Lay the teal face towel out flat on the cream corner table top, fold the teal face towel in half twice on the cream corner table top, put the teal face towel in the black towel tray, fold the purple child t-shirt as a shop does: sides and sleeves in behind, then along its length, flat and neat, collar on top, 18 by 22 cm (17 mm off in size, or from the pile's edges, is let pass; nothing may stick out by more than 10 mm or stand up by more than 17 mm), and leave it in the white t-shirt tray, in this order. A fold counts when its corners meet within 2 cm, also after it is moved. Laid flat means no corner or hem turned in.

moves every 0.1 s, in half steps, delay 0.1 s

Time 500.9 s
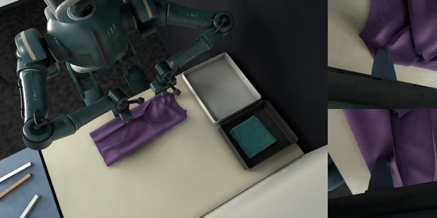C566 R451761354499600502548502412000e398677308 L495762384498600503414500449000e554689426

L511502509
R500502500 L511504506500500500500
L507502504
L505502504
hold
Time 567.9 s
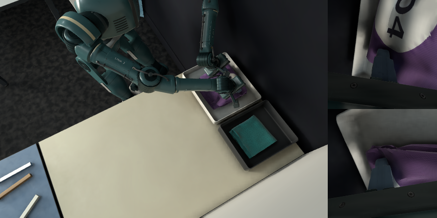C566 R586757387556577530432564464000e482699368 L573758414559577524433563461000e543682469

R495486496 L496486499
R494480498 L496480499
R494476498 L495476496
R494476498499500502500 L495476496
R494476495 L494476498
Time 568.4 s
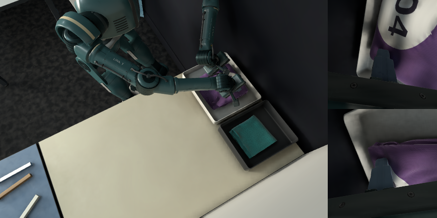C566 R584753386556578529431563464000e480696364 L572753414559577524433563461000e543680469

R495476496 L494478498499500502500
R495478496 L495478496
R494480498 L497478497
R496482499 L496482499
R497488497 L496488499
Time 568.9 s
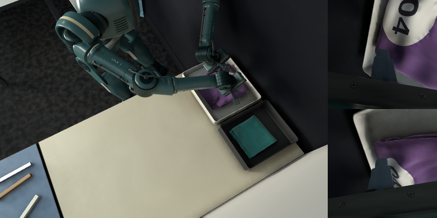C566 R583746385555578529431563463000e479692360 L570747413558578524432562461000e544676470

R498494499 L498494499
R500498500
hold
hold
R498502499 L496504499
R495506496 L493506496
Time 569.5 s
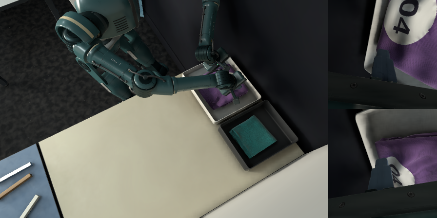C566 R583745385555578529431562463000e478691359 L570746413558578524432562461000e544675470

R492510494 L488510495
R491512492 L487512494501502498500
R491512492 L484514494
R491512492 L484512494
R491510495 L487510494e495500488
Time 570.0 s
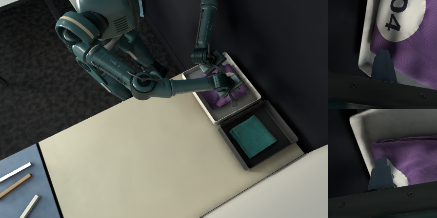C566 R580748383555578529431563463000e477692357 L566749411559577523432563462000e543677468

R494508495 L491506495
L496502499
hold
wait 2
R500500500 L500502500
R497504500 L498506499
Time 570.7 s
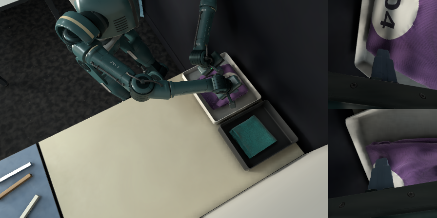C566 R579749383555578529431563463000e476693356 L564750411559577523432563462000e542677466

R497510500 L498508499
R497512497 L497510497
R498510499 L497512497
R498510499 L497512497
R497512500 L498510499500498500500
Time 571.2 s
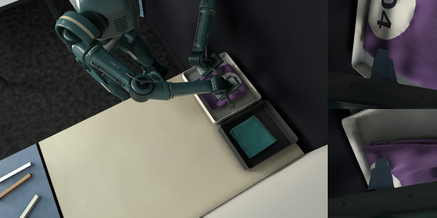C566 R579751382555578529431563463000e475694356 L564752410559577523432563462000e542679466

R496512499 L498510499
R497510497 L498510499
R498510499 L497510497
R498510499 L497510497
R497510497 L496512499
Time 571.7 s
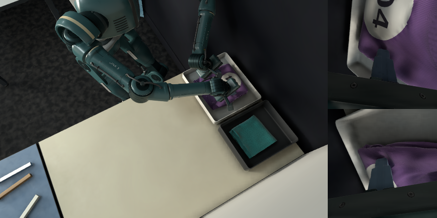C566 R578754382555578529431563463000e475695356 L563755410559577524433563461000e541681464

R497510497 L497512500
R497512500 L498510499
R497512500 L497510497
R496512499503500500500 L497510497
R497512497 L497512497
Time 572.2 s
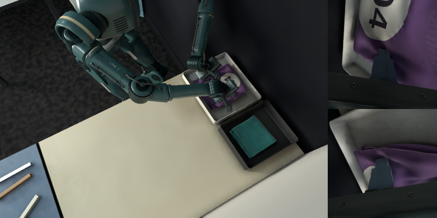C566 R577757382555578529431563463000e474697356 L562758410559577524433563461000e541683464

R497514497 L496514499
R500502500500500500500 L500500500500500500500
R501500498499500502500
hold
hold
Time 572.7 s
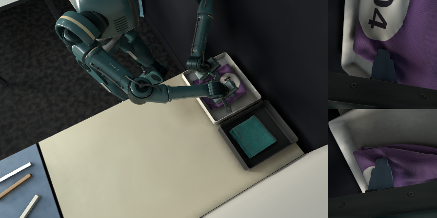C566 R577757382556577530432564464000e474698355 L562758409559577524433564461000e540683463

hold
hold
R497498497 L497498500500500503500
R495492496499500502500 L496492499
R494484495 L494484498
R491478495 L493478496
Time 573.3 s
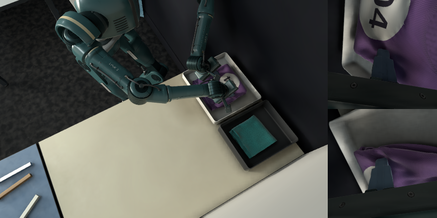C566 R576756381555578530431563464000e474697354 L562757409558577524433563461000e540683463

R491476495 L491476495
R491474495 L491476495
R491474495 L491476495
R491478495 L491476495500500503500
R493482496 L493482496
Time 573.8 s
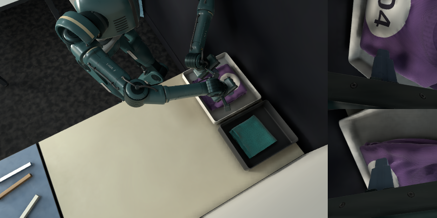C566 R574750380555578530431563464000e471693350 L559750408558578524432563461000e540679463

R494486498 L496488499
L497494500
hold
hold
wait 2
R494498495496500507500 L493498496498500506500
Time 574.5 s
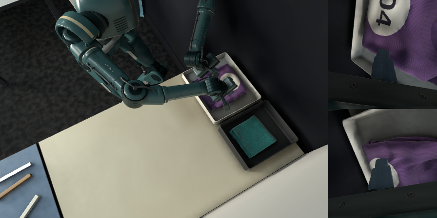C566 R573747379555578530431563464000e470691348 L558748408557578524432562461000e540678463

R488496490493500512500 L485498493495500512500
R480494486490500518500 L478496489495500519500
R473498483488500524500 L472496484492500525500
R473496480487500525500 L469496484491500526500
R474496481485500524500 L469498487491498526500
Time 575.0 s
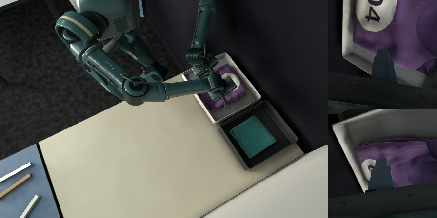C566 R568746376542588523423548459000e471686349 L553747405544588520423548458000e541678465

R479496485489500520500 L475498490493498521500
R483496489493500515500e505494507 L482498490496500515500e502496501
R491498492e505492504 L489498494498500509500
R497500497
hold
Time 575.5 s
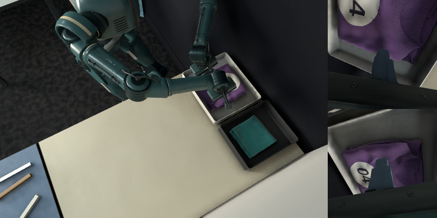C566 R563746373530594516417534456000e474682351 L547746403530594516417535456000e542678466

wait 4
L502502501
hold
hold
hold
R498502499497500503510 L496500499497500503510
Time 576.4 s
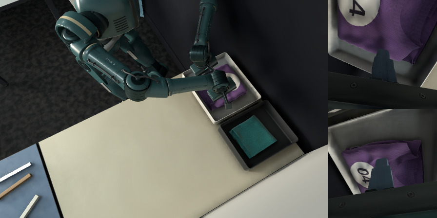C566 R563746373530594516417534456000e474682351 L548747403530594516417534456000e542678466

R495502496496500507524 L491500498496500505524
R491502495495500509500 L487502497495500509500
R488504493494500511526 L484504497494500513529
R486508491493500512500 L483508496493500512500
R486510491493500512515 L483510496493500512517
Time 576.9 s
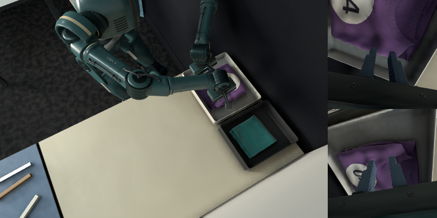C566 R562746372525596513415528455025e475681353 L546747402525596513416529455023e543679468

R488512490493500512500 L481510498494500513500
R489512491494500511500 L483512499494500511500
R489514494495500509500 L486514499495500509500
R491516492496500507500 L488516498496500507500
R495514496 L493512499
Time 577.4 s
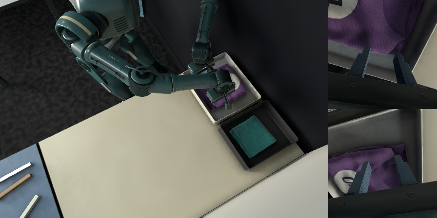C566 R558750369514599507413515453045e477682356 L540750402514599507413516453044e544683471

R498510499500500503500 L497508500499500502500
R498504499499500502500 L498506499
L500502500
hold
hold
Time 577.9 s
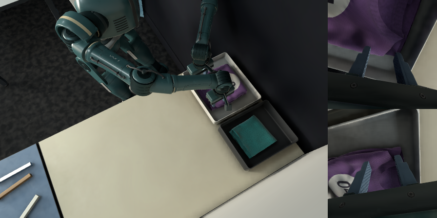C566 R557752368511599506413513453045e478683357 L539752401512599506413513453044e544684471

hold
R500504500 L500504500
R500508500 L500508500
R500510500 L500510500
R500508500 L500508500
R500508500 L500508500
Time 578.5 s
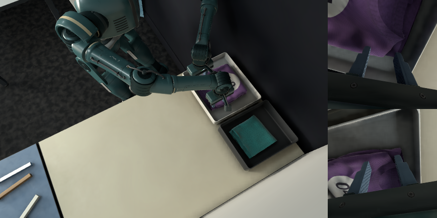C566 R557753368511599506413513453045e478683357 L539754401512599506413513453044e544685471

R500508500 L500508500
R500508500 L500508500
R500508500 L500508500
R500508500 L500508500
R500508500 L500508500
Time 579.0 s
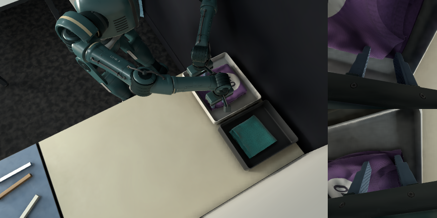C566 R557756368511599506413513453045e478685358 L539756401512599506413513453044e544686471

R500508500 L500508500
R500508500 L500508500
R500508500 L500508500
R500508500 L500508500
R500508500 L500508500
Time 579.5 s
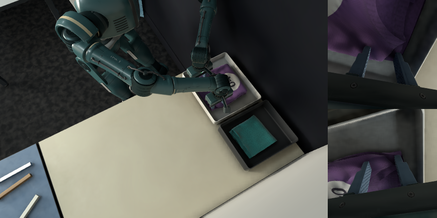C566 R557758368511599506413513453045e478686358 L539758401512599506413513453044e544688471

R500508500 L500508500
R500508500 L500508500
R500510500 L500508500
R500510500 L500510500
R500500500 L500500500500500500503
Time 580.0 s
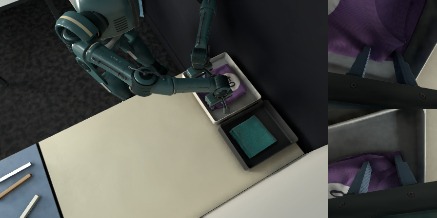C566 R557759368511599506413513453045e479687358 L539760401512599506413513453044e543689471

L500500500502500501503
L500502500502500501503
hold
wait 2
L500502500500500500497
hold
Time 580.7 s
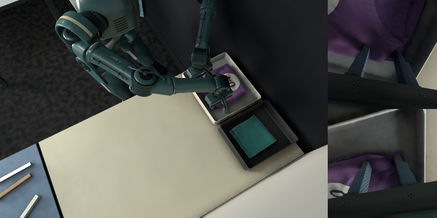C566 R557759368511599506413513453045e478687358 L539760401511599506412513453047e543689471

hold
hold
R497502500
R496502499503500500490 L498502496500500500490
R496502499 L497502495500500500490
R494502501
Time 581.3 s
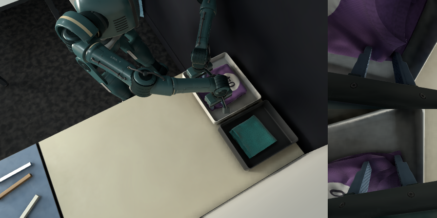C566 R557759368511599506413513453045e478687358 L539760401511599506412513453040e543689471

L497500497
R497502500
hold
hold
L500502500500502500503
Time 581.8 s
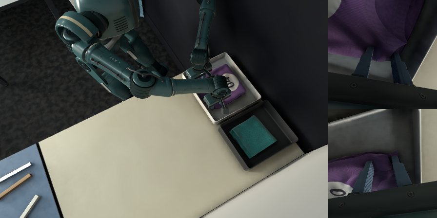C566 R556759368512599507413513453035e477687356 L538760401511599506412513453034e543689470

hold
L500502500500500500500
L500500500500498500497
hold
hold
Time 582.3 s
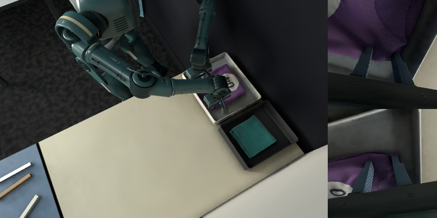C566 R556759368511599507413513453035e477687356 L538760401511599506412513453034e543689470

hold
R500494500 L500496500
R500486500 L500488500
R500478500498502499500 L500478500501500498503
R500472500500502497500 L500472500
R500470500 L498470499501502496500
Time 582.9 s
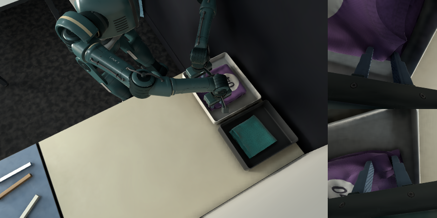C566 R556756368512599506412513454035e477685356 L538757401512599506413513453035e543687470

R500470500501500496505 L501470498502500494503
R503470503502500494500 L504470501505500494500
R504470501504500493508 L506470502504500493507
R509470502506500489500 L509470502505500491500
R510470503507498488509 L513470503506500489508
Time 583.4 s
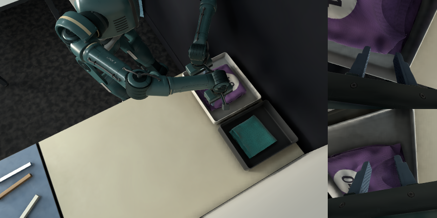C566 R556748369516598508413518454047e474680352 L539749401517598509413519454047e543683469

R512472505507500488500 L515472504509500486500
R515472504509500486505 L515474504507500485505
R510478503507500488500 L512478505506500487500
R509484502505500491500 L509484505505500491500e497480495
R506492502502500494500 L504492501
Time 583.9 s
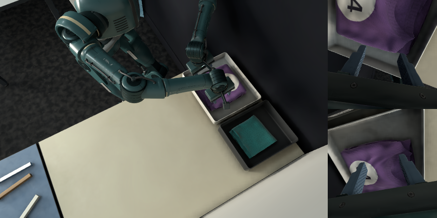C566 R560740370528595515416532456060e471679348 L543741402529595515416532456060e542677466

L501498498501500498500
hold
hold
R509500505501500496488 L512500507503500497489
R522502511503500490468 L524502515506500489468
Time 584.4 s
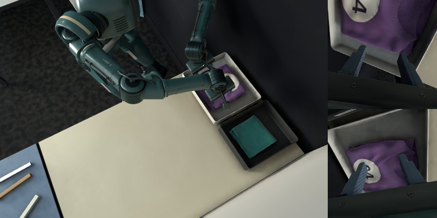C566 R560739370531594516417534456060e470678347 L543740402531594516417535456060e542676466

R536502519507500482500 L537502521508500484500
R544502526509500479468 L546502525511500480463
R548504527509500479500 L552504528511498480500
R550506528508500478481 L552504528511498480476
R548508527507500479500 L550506528510500482500
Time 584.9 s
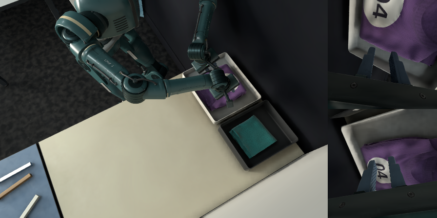C566 R570740375545587521423549459018e472683350 L554741407544587524423550459023e542675467

R546508525505500481497 L550508528508500484492
R545514524506500484500 L548516524507500485500e502500504
R542520524504500485495 L546522523507500485495
R539524522503502487500 L542524522507500488500
R537526521503502487500 L537526521505500491500
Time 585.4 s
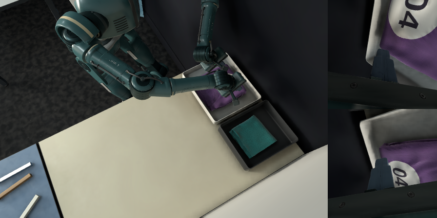C566 R582743382557578526432563462000e477690357 L566744414556578530432563463000e543675468

R530522517502500491500 L530526517504500493500
R520518511502500494500 L522520511
R509510505
L502502501501500498500
hold
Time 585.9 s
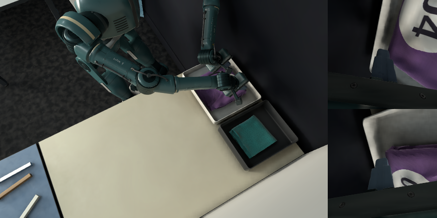C566 R590749386564572527438569464000e481696365 L575750418561572533436569466000e543679469

hold
hold
R500504500 L500504500
R500508500 L498510499
R500512500 L498512499
R500512500 L501510498
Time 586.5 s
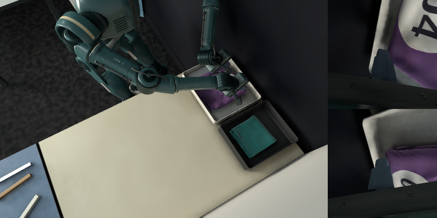C566 R590749386564572527438569464000e481696365 L574751418561572533436569466000e543680469

R500512500 L501510498
R500512500 L500510500
R500512500 L500512500
R502510501 L500512500
R502510501 L500512500
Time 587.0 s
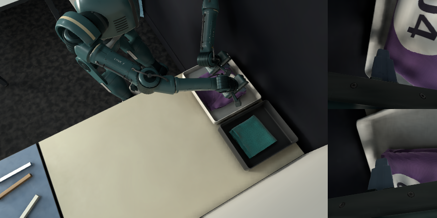C566 R590753386564572527438569464000e481698366 L575754418561572533437570466000e543681468

R500512500 L500510500
R498512499 L500510500
R500512500 L500510500499500502500
R500512500 L500512500
R500512500 L500512500
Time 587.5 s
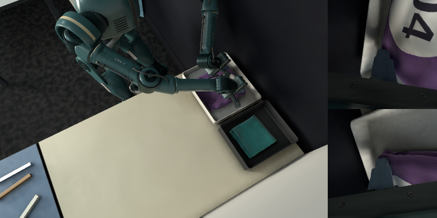C566 R590756386564572527438569464000e481700368 L574757418561572533436569466000e543683468

R501512498 L500512500
R500514500 L500512500
R500516500 L501514498
R498520499499500502500 L501516498
R501502498500500500500 L501502498500500500500
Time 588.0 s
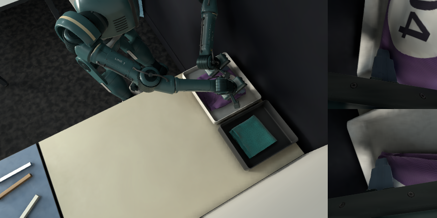C566 R590757386565571527438570464000e482701369 L574758418561572533437570466000e542685467

R500502500499500502500 L500502500
R500506500
hold
hold
hold
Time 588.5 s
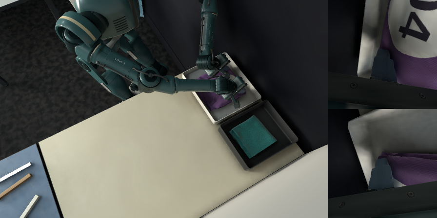C566 R590757386565571527438570464000e481701369 L574758418562572533437570466000e542685467

R497494500500500503500 L500492500500502503500
R494480498 L497478500
R491464495502500504500 L493462496
R488450493502500504510 L487450494499500502510
R482450490502498504509 L479448491499500502509
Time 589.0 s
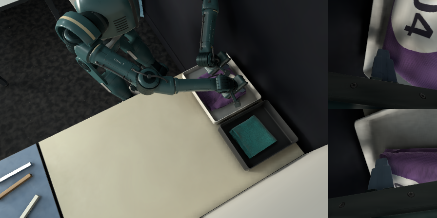C566 R589751385563572528437569464000e481698365 L573752417561572532436569466000e543682468

R476452485501498506518 L475454487497500503519
R470458483501500506500 L469458484498500506500
R467462480499500507527 L464462483498500506526e495472493
R464466478498498509500 L460466480496500507500
R461470478498498509523 L458470478496500507522
